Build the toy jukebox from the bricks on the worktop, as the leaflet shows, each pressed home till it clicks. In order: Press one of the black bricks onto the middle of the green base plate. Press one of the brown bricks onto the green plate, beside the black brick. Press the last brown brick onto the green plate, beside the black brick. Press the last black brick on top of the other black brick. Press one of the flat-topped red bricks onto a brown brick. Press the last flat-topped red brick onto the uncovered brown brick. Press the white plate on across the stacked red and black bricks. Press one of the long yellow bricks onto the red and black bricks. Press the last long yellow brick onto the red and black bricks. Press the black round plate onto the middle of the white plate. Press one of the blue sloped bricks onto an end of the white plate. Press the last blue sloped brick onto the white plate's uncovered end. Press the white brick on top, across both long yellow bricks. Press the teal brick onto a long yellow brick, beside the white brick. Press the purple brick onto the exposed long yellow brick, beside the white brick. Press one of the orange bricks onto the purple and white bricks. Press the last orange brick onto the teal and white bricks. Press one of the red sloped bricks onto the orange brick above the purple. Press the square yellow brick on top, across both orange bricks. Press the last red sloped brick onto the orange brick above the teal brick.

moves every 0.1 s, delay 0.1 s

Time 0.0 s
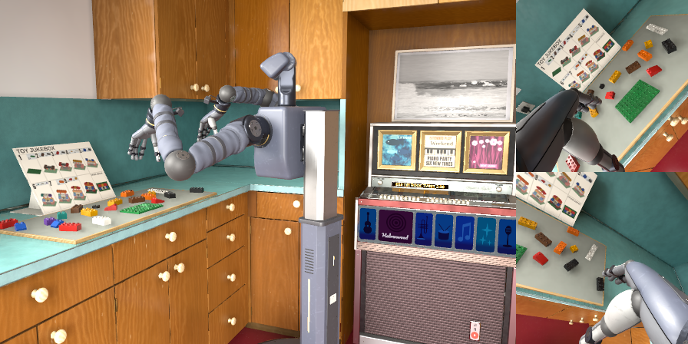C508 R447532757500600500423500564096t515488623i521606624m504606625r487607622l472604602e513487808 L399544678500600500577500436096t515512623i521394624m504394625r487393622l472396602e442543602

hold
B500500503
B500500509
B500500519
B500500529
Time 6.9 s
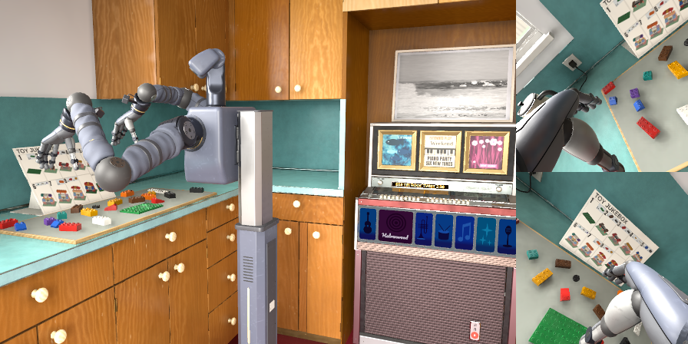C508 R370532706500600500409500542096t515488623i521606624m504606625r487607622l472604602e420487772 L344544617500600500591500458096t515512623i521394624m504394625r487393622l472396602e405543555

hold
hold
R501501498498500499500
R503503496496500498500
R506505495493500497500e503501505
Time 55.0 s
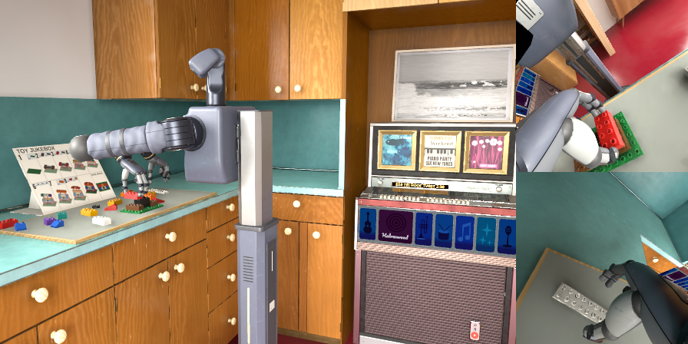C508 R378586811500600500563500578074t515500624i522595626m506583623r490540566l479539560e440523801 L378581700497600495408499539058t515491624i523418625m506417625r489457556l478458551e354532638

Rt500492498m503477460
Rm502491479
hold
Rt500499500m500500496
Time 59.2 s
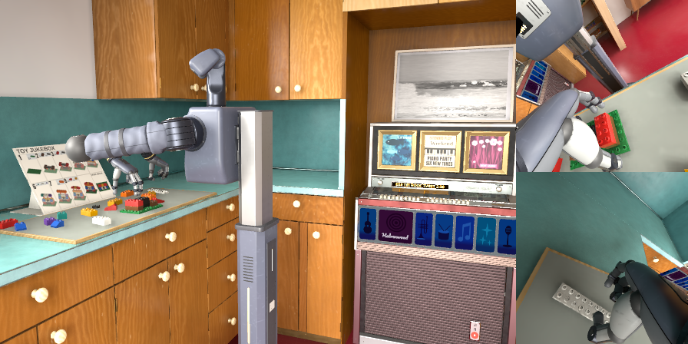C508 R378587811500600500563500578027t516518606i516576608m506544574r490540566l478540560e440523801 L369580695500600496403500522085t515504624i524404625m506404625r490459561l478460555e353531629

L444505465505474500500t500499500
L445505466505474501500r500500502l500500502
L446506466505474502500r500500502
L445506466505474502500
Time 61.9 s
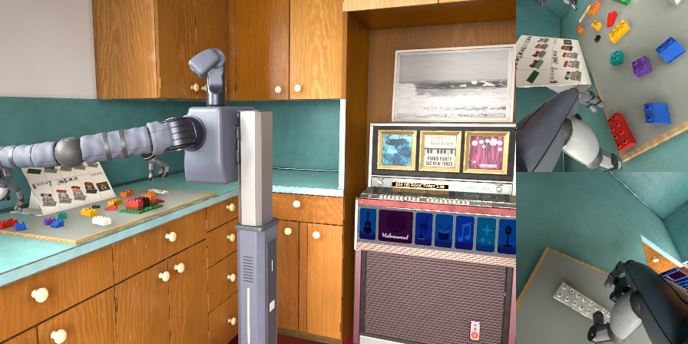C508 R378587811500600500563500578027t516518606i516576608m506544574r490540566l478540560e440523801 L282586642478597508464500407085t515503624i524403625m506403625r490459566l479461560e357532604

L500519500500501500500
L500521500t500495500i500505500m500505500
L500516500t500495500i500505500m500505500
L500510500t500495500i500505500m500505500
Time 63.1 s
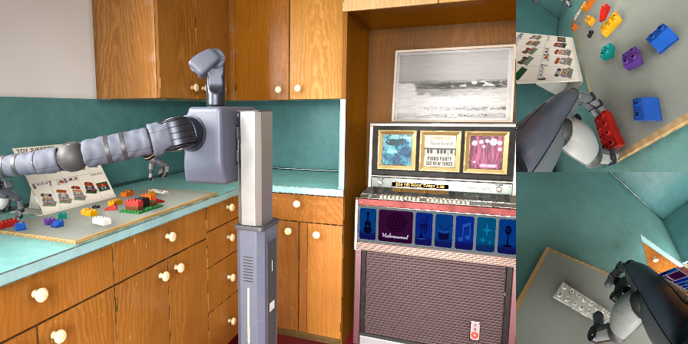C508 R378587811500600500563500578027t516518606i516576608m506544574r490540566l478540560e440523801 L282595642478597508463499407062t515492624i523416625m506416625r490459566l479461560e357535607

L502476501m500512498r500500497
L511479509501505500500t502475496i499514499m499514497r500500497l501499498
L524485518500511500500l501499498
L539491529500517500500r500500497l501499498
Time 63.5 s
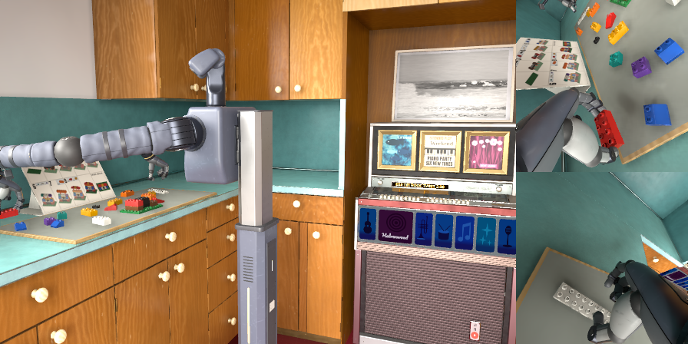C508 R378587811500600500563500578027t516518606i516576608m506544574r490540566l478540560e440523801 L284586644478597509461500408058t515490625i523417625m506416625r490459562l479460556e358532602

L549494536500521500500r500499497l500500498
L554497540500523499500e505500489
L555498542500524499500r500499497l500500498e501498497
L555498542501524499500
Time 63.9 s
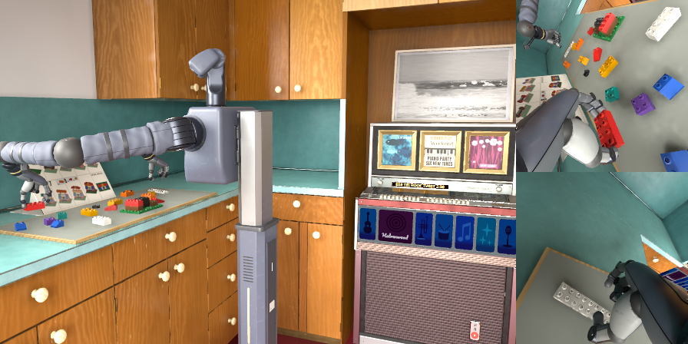C508 R378587811500600500563500578027t516518606i516576608m506544574r490540566l478540560e440523801 L304583658481597515436499423058t515490625i523417626m506417625r490459559l479460554e361532595

L554498542501524499500
L554498541500524499500t501475496r500499499l500499498
L554497541500524499500e493502520
L554496542500524499500e491502527
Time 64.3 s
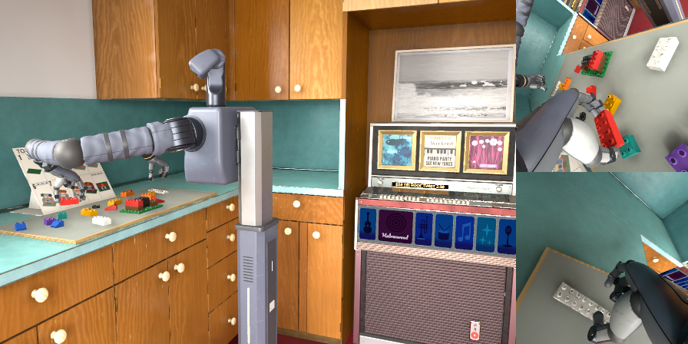C508 R378587811500600500563500578027t516518606i516576608m506544574r490540566l478540560e440523801 L327582676487597520413499450058t515490625i523417626m506417625r490458557l478459552e359533598

L554495542500524499500e491501531
L554495542501524499500e491501536
L553495541501524499500
L554496541500523500500
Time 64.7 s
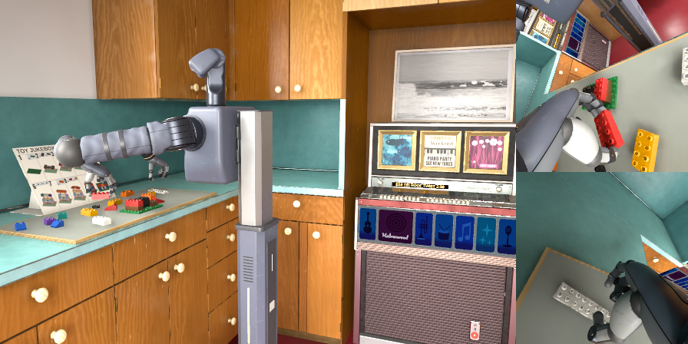C508 R378587811500600500563500578027t516518606i516576608m506544574r490540566l478540560e440523801 L351580695496597524401500484058t515490624i523417626m506417625r490458556l478459551e356533611

L554497542500523500500
L554499542500524499500e500501556
L552502540500523499500e504500558
L542505533500518500500e507502549
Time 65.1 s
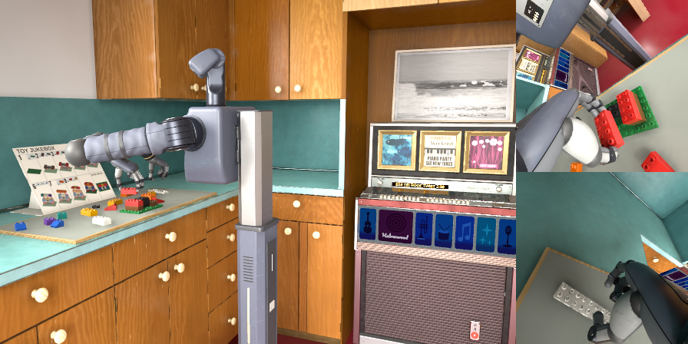C508 R378587811500600500563500578027t516518606i516576608m506544574r490540566l478540560e440523801 L374579713505597523402500520058t515490624i523417626m506417625r490458556l478459551e354535633

L530507523501513500500
L516505511501507500500
hold
hold
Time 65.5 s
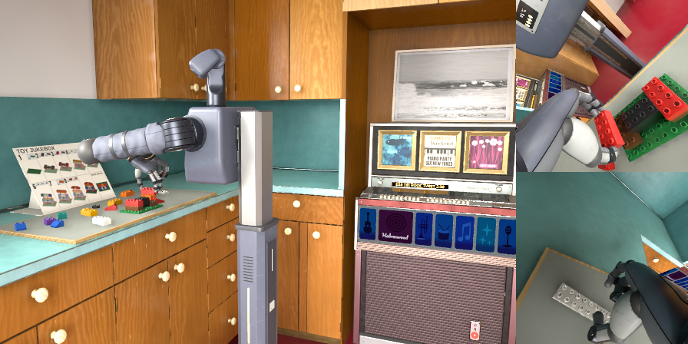C508 R378587811500600500563500578027t516518606i516576608m506544574r490540566l478540560e440523801 L388581723510597522408500540058t515490624i523417626m506417625r490458556l478459551e357536649

hold
hold
hold
R500515499 L499502499499500501500
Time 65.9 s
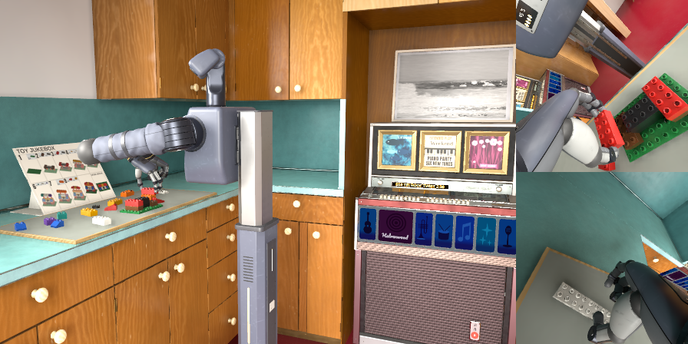C508 R378587811500600500563500578027t516518606i516576608m506544574r490540566l478540560e440523801 L388581723510597522408500539058t515490624i523417626m506417625r490458556l478459551e357536649

R499529499 L498505497498500502500
R500532500 L498509498
R500526500l500499500e497510497 L499511499
R500518500e496506497 L500510498
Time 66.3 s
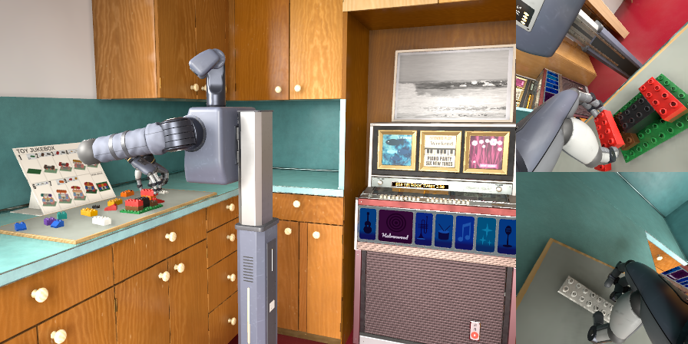C508 R378596811500600500563500578027t516518606i516576608m506544574r490540566l478540560e439528800 L387583723508598521408499540058t515490624i523417626m506417625r490458556l478459551e357536649

R500510499i500499500 L500507497
R500505499 L499505497t500475496i500513499m500513498r500499499
R501502500 L499504498
L499504499
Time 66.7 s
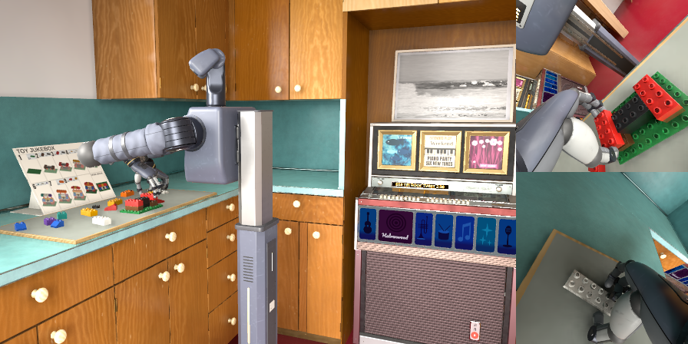C508 R378602811500600500563500578027t516518606i516576607m506544574r490540566l478539560e438530799 L387587722508598521408499540058t515490624i523417626m506417625r490457556l478459551e357538648

L500504500
L500502500
hold
Ri500501500
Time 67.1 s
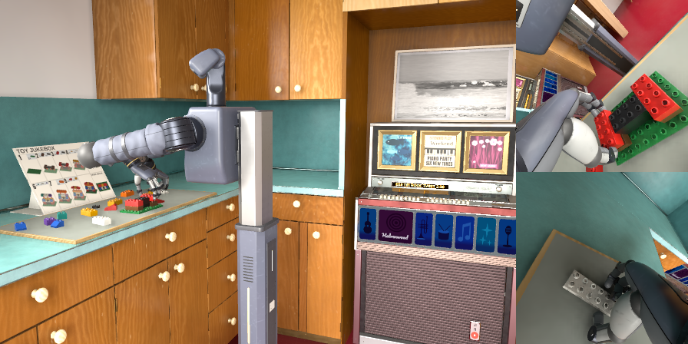C508 R378602811500600500563500578027t516518606i516575607m506544574r490540566l478539560e438530799 L387588721508598521408499539058t514490624i524417626m506416625r490457555l478459551e357539648

hold
Ri500501501
L500499500
L499498500499499500500
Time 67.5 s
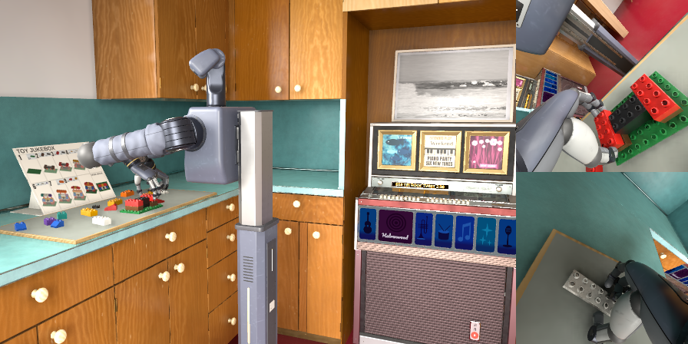C508 R378602811500600500563500578027t516518606i516576607m506544574r490540566l478539560e438530799 L387588721508598521408499539058t514490624i524417626m506416625r490457555l478459551e357539648

L499499500t502475496
L500501500500500500500
L501502500
Ri499501501
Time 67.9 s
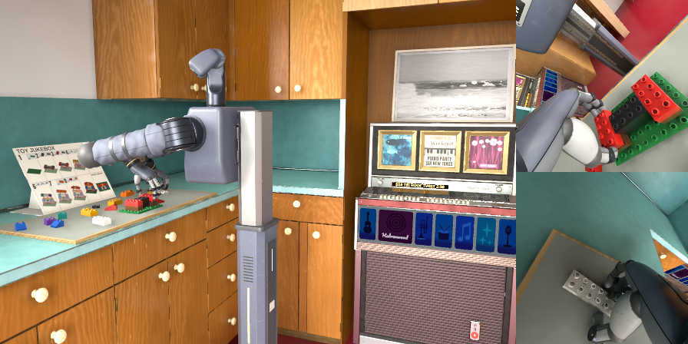C508 R378602811500600500563500578027t516518606i516576607m506544574r490540566l478539560e438530799 L387588721508598520408499539058t514490624i524417626m506417625r490457555l478459551e357539648

L500501500
hold
Lt503470495i499515498m499515497
L500502500t504463492i498519498m499518496
L500504500t504462491i498519497m499519495
L500507500
L500510500
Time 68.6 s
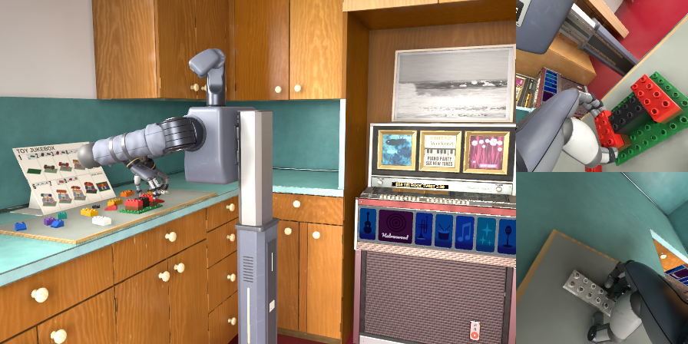C508 R378602811500600500563500578027t516518606i516576608m506544574r490540566l478539560e438530799 L387588721508598520408499539058t514490624i523417626m506417625r490457555l478459551e357539647

L500513500
L499515500
hold
hold
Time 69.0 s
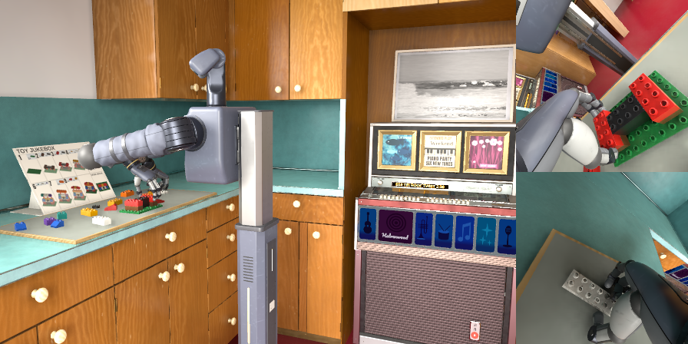C508 R378602811500600500563500578027t516518606i516576608m506544574r490540566l478539560e438530799 L387590721508598521408499539057t514491624i523418625m505418624r490457555l478459551e357540647

L499506501
L499500501
L499500501
Le499496500
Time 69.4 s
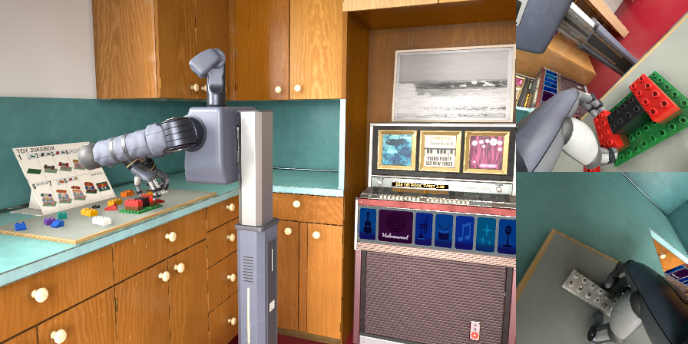C508 R378602811501600500563499578027t516518606i516576608m506544574r490540566l478539560e438530799 L387589721508598520408500539057t514491624i523418625m505418625r490457555l478459551e357540647

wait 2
Lt502470495i499514498m500513497
Lt501490500i500505500m500505500
Ri500501500 Lt500501500i500499500m500499500
Lt500502500i500498500m500498500
Lt500503500i500497500m500497500
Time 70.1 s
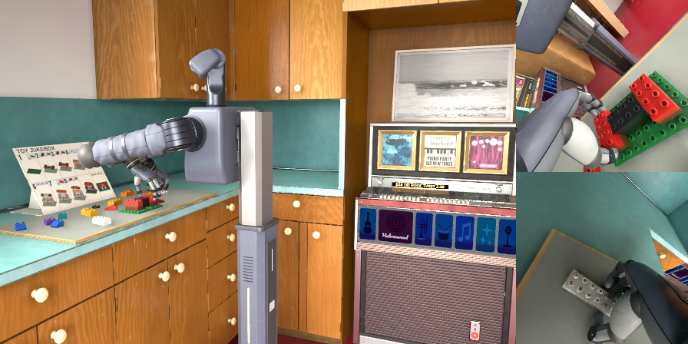C508 R378602811500600500563500578027t516518606i516576608m506544574r490540566l478539560e438530799 L387589721508598520408499539060t514492624i523417625m506417625r490457555l478459551e357539647

Lt500504500i500496500m500496500
L500500500t501511500i500488500m500488500r500502504l500501503
Lt501510500i500488500m500487500
Li500492500m500492500r500502507l501502506
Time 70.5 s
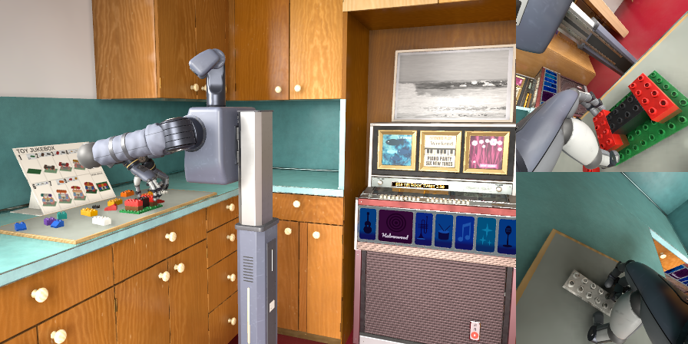C508 R378602811500600500563500578027t516518606i516576607m506544574r490540566l478539560e438530799 L387590721508598520408499539071t514497624i523411625m506411625r490457556l478459551e357539647

Lt500502500r500500504l501501503
Lm501501500r500500503
Lt500499500r500500502l500500502
hold
L500499500r500500502
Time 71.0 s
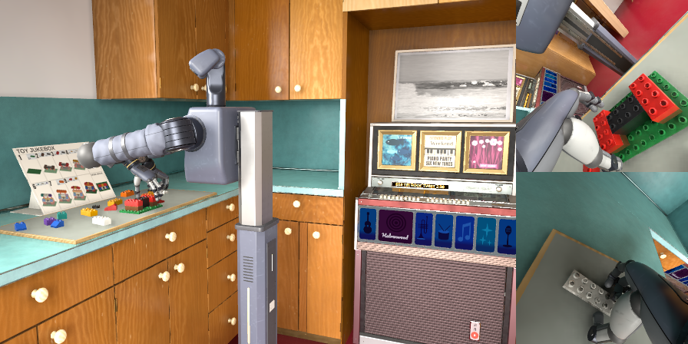C508 R378602811500600500563500578027t516518606i516576607m506544574r490540566l478539560e438530799 L387589721508598520408499539086t515504624i523403625m507403625r490459563l478461557e357539647

L500498500r500500502l500500502
L500498500
L500496501r500501501
Ri499501501 L500486501r500501501l501500501
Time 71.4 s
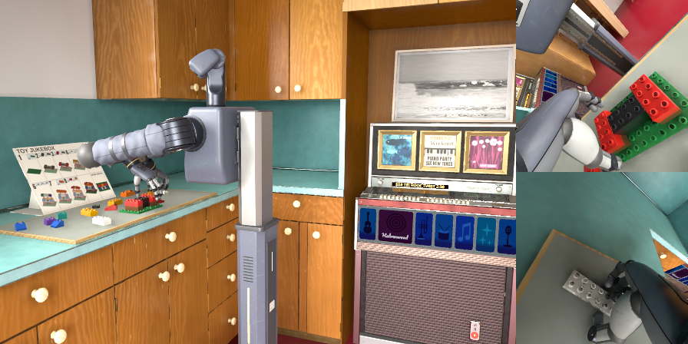C508 R378602811500600500563500578027t516518606i516576607m506544574r490540566l478539560e438530799 L387589721508598520408499539085t515503624i523403625m507403625r490459565l478461559e357539647

L499476501500498500500
L493477502499490501500
Ri500500501 L485485505497481501500
L475492510496469500500e496492488
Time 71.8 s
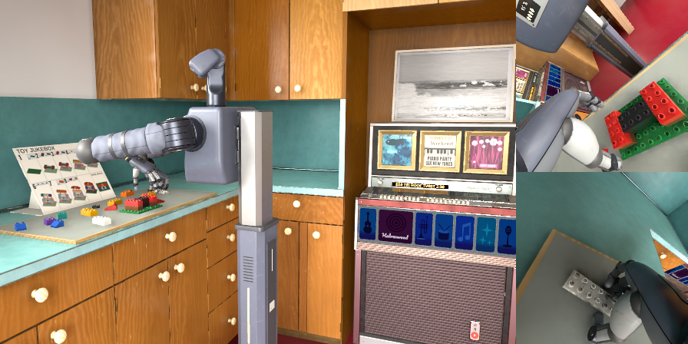C508 R378602811500600500563500578027t516518606i516576608m506544574r490540566l478539560e438530799 L385580722505598520404499529085t515503624i523403625m507403625r490460566l479461560e356535646

L468497513495459500500e496494484
L465501513494456499500e496494484
L464504513495455498500
L463507514495455498500
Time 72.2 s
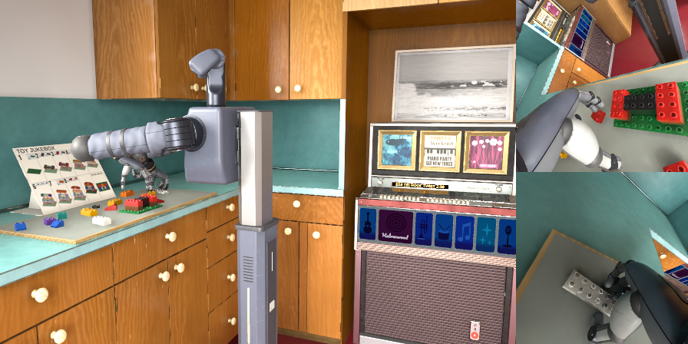C508 R378602811500600500563499578027t516518606i516576608m506544574r490540566l478539560e438530799 L371579727496599511404500471085t515503624i523403625m507403625r490460566l479461560e355532641

L464509514495455497500
L464511514496455497500e499497490
L465511513497456497500e499495492
L470510511498464497500e499494497
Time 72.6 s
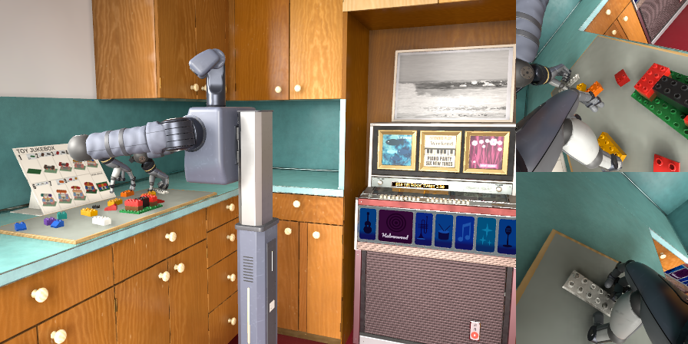C508 R378602811500600500563500578027t516518606i516576608m506544574r490540566l478539560e438530799 L355583732497600501443499418085t515503624i523403625m507403625r490460566l479461560e354532636

L479510508499474497500
L489507504500486499500
L496503501
hold
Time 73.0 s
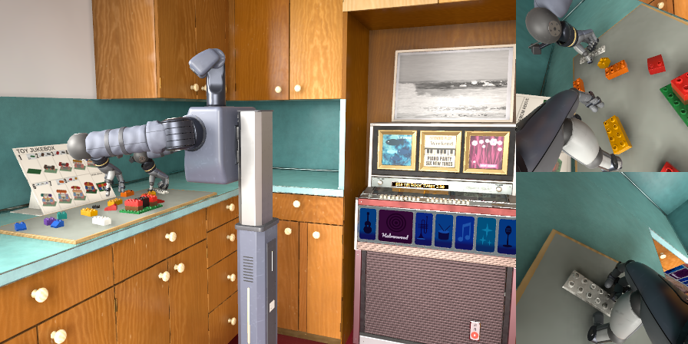C508 R378602811500600500563499578027t516518606i516576608m506544574r490540566l478539560e438530799 L348586735501600499473499404085t515503624i523403625m507403625r490460566l479461560e354530636

hold
Rt501505500i501495500
R499501500
hold
Ri500495500 L499500498
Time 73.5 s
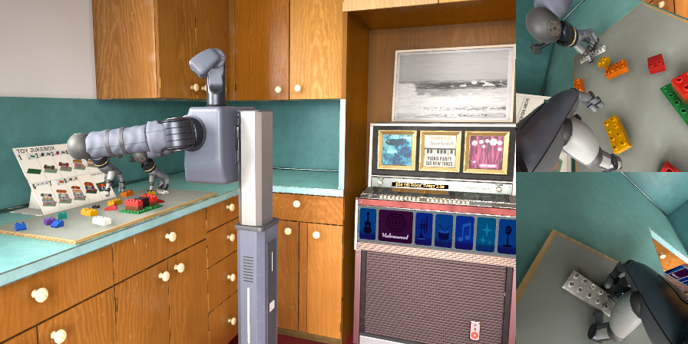C508 R378602811500600500563499578022t517521606i517573608m506544574r490540566l478539560e438530799 L348586735500600499472500404085t515503624i523403625m507403625r490460566l479461560e354530636

Ri500495500 L497497488
R500500499t499498500 L495495475
R500497499t499496500i500495500 L492492458
R500493499i500495500 L489491446e502495449
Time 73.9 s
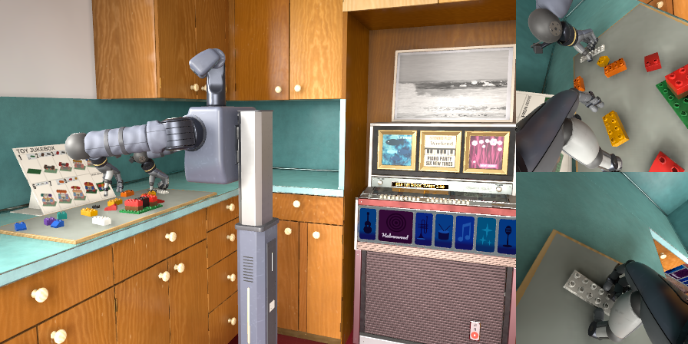C508 R378602811500600500563500578018t517523606i517568607m506544574r490540566l478539560e438530799 L347585730500600500472499404085t515503624i523403625m507403625r490460566l479461560e353530630

R500489500i501495500 L488490441e505492447
R500487500i501495500 L489490441
R500479500i500495500 L489491441
R500471498i500495500 L489493443
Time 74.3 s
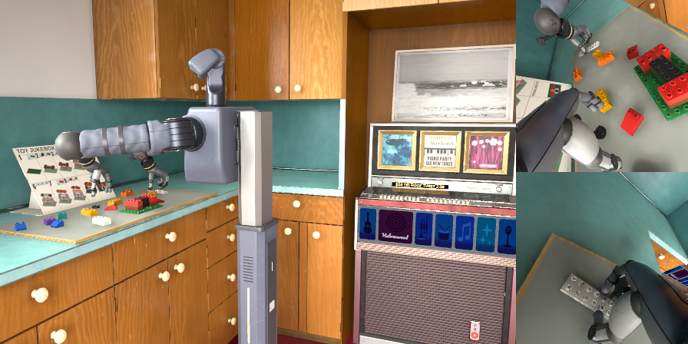C508 R378598811500600500563500578019t516519606i518563608m506544574r490540566l478539560e438528800 L342581705499600500473500404085t515503624i523403625m507403625r490460566l479461560e356528608

R501473486500493500500i500495500 L491495453
R502480471500485500500i501495500e507486505 L494497467e510497477
R503487454500476500500i501495500e504481503 L496499483e505497489
R504492441500469500500i500495500e501480500 Le502498496
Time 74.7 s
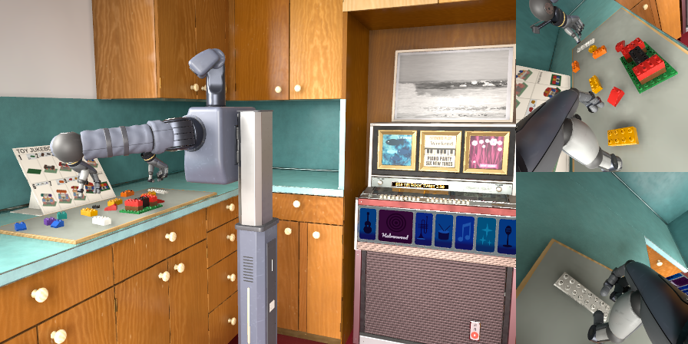C508 R378587805500600500554500584016t516519606i518557608m506544574r490540566l478539560e441523801 L338579685500600500472500404085t515503624i523403625m507403625r490460566l479461560e362527592

R505495434500465499500i500497500e495487497 L500500500
R505496433499465499500t501505499i501496498m500500499r500500499l501501499e492493495 L500500500
R505497433499465500500t501503500i501498500m500499500r500500501l501500500e488495492
R505498433499465500500t501505500i500498500m500499500r500500501e483496488
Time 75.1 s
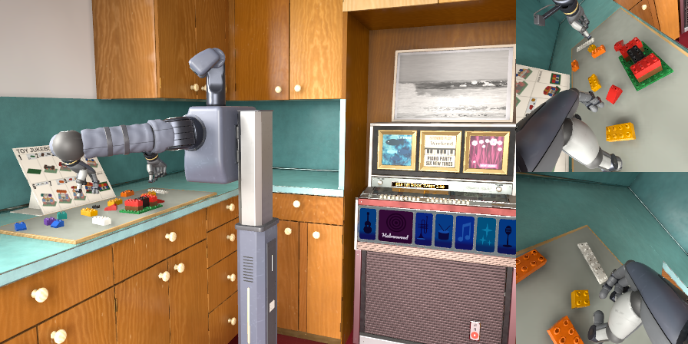C508 R380584778500600501508499600013t516520606i519553608m506544574r490540566l478539560e439517800 L338579684500600500472500404085t515503624i523403625m507403625r490460566l479461560e362526591

R505497433500465499500t501504500m500500501r500500501e478495484
R505497433499465500500t501505500e477495482
R505498433499465500500t500505500e476497480
R504497434499465500500t500505500e475497477
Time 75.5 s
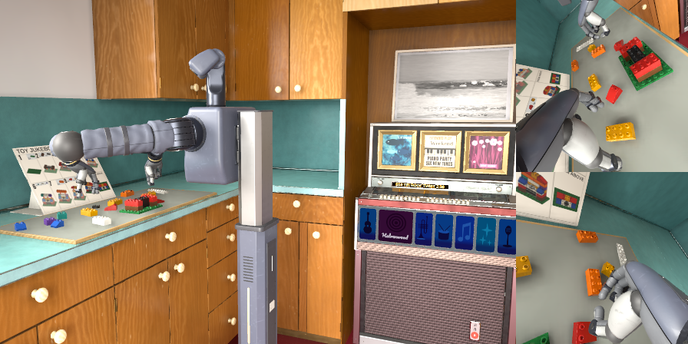C508 R383583749500600501457499590006t518526606i519551608m506543574r490540566l479539560e430515794 L338579684500600499472499404085t515503624i523403625m507403625r490460566l479461560e362527591

R504499434500465500500t500505500e473498473
R505501436499466500500t500505500e475498472
R504505447499472499500t500505500
R503507463499480500500t500505500
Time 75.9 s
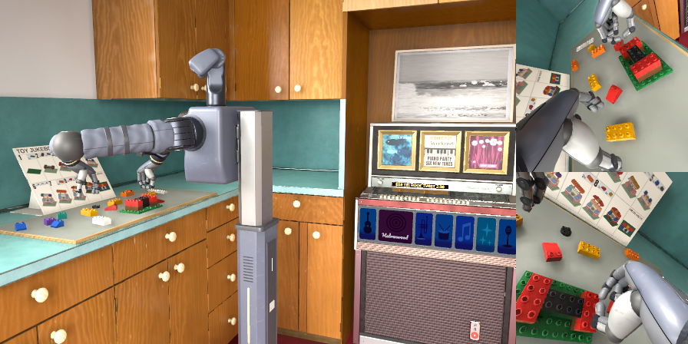C508 R385583720500600501417500556000t518532606i519551608m506543575r490540566l479539560e419513782 L338579684500600499472499404085t515503624i523403625m507403625r490460566l479461560e362526591

R501506481499490500500t500505500
R501502494499497500500t500505500
Rt500505500
Rt500505500
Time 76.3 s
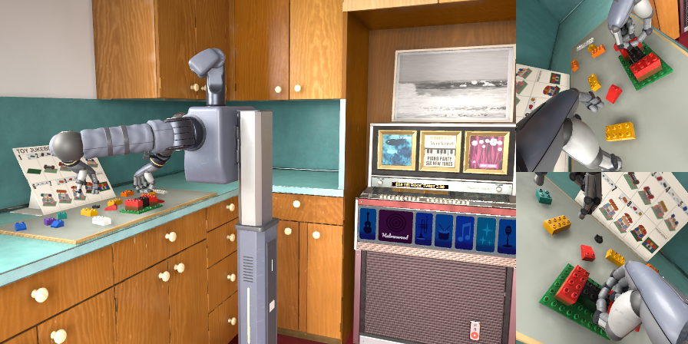C508 R386585710500600500408500540000t518538607i519551608m506543575r490540566l479539560e415515777 L338579684500600499472499404085t515503624i523403625m507403625r490460566l479461560e362526591

R499500501500500500500t500503498i501496498m500500499r500500499l500500499
Ri501497498m500500497r500500497l500500498
Rl500500497
Rm500500497r500500497 L500500499
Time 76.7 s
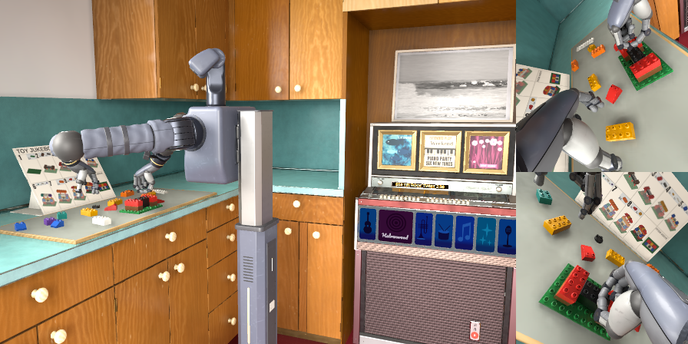C508 R386585710500600500408500540000t517540607i519551608m506543574r490540565l479539559e415515778 L338579684500600499472500404085t515503624i523403625m507403625r490460566l479461560e362526591

Rm500500497r500500498l500501498
Rm500500497r500501498l500501498
hold
Rr500501499
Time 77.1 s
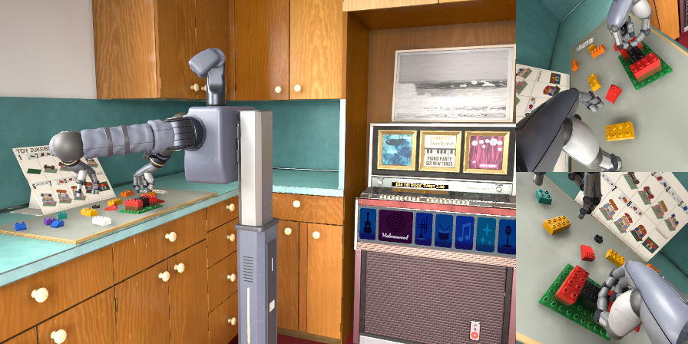C508 R386585710500600500408500540000t517540606i520551608m506544569r490541562l479540556e415515778 L338579684500600499472500404085t515503624i523403625m507403625r490460566l479461560e362526591

R500499508500504500500t500500499i500501499 L502501507
R499498521500511500500t499491502i498511501m500500502r500500502l500500502 L504502519
R498498538500520500500t498482502i498521501m500500505l500500503e514497518 L507504534
R496498555500528500500t499482500i497523500m500500505r499500503 L510506549
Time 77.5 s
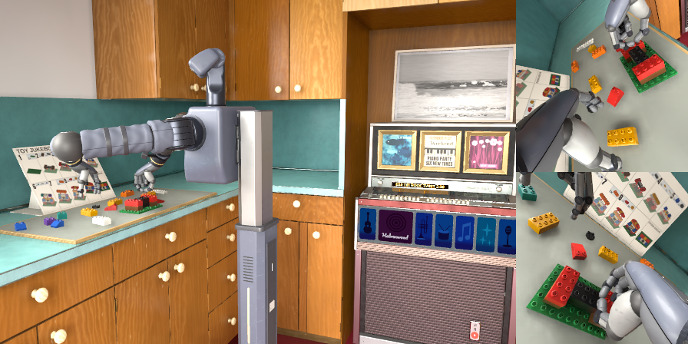C508 R385584716500600500413500550000t517536607i519557608m506543570r491541562l479540556e417515780 L339579689500600500472500404085t515503624i523403625m507403625r490460566l479461560e361527593

R495499565500533500500t499486500i498515499 L511507558e485503547
R496500567500535500500t500493500r500500502l500500501 L512507560e487501551
R496500567500536500500t500496500 L512507560e491501551
R496500566501535500500 L513508559
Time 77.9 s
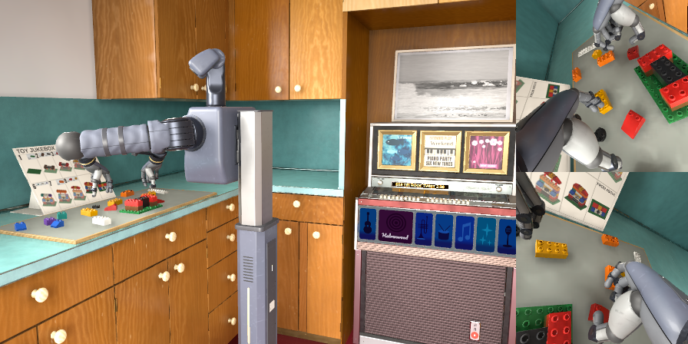C508 R383584743500600499447501585026t516519608i516576607m506543574r490541565l478540559e427515791 L344583713500600499472499404085t515503624i523403625m507403625r490460566l479461560e355528612

R495501566501535500500r500499501l501499501 L511508551
R495501566501535500500e519502513 L509508540
R495501566501535500500e515501510 L505506525
R495500565501535500500e511503507 L502503510
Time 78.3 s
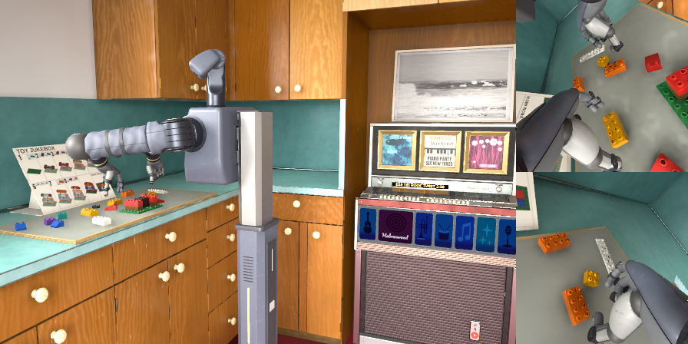C508 R381585772500600499498501600027t516518607i516576607m506543574r490540566l479539560e437517799 L348586734500600499472499404085t515503624i523403625m507403625r490460566l479461560e353530633

R496501565501535500500e508504505 L500500501
R496503565501535500500e503507502
R496502559500531500500e498506499
R497504546500524500500e495505497
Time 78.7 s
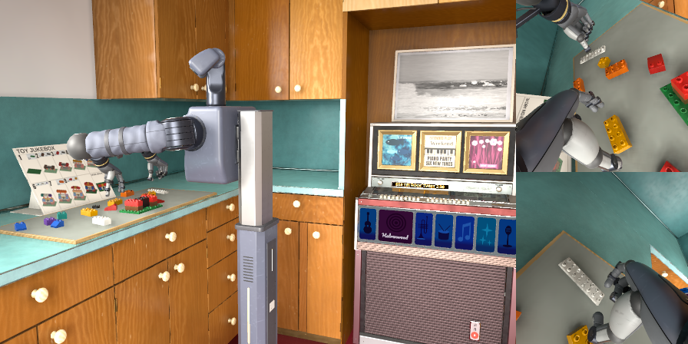C508 R379585800500600500548500588027t516518607i516576607m506543574r490540566l479539560e441518802 L348586735500600499472499404085t515503624i523403625m507403625r490460566l479461560e354530636

R498503528501514500500
R499501511501506500500
hold
R500499499501500501500
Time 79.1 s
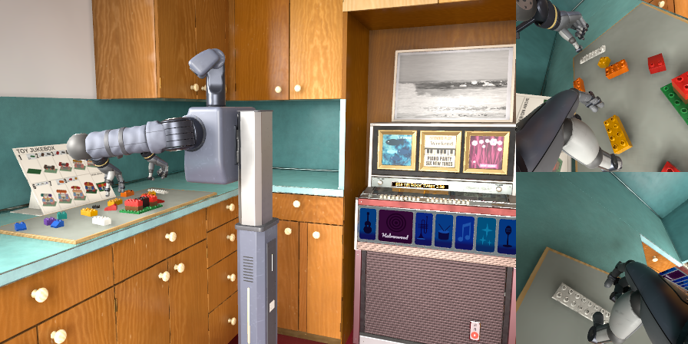C508 R378586811501600499564500577027t516518607i516576607m506543574r490540566l479539560e439520801 L348586735500600499472499404085t515503624i523403625m507403625r490460566l479461560e354531635

hold
hold
R499516500
R499531500
